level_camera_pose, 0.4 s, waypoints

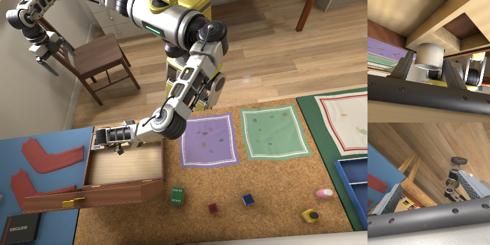R -624 523 630, 0 100 0, 40 0 92, 110. L -264 734 364, 59 71 37, -53 0 85, 59. Base. Camera 793, -14 87 47, 99 16 0
R344631407500600500540500592110 L434684341559571537447500585059 B500500500

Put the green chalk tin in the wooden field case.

L434682341559571537447500585059
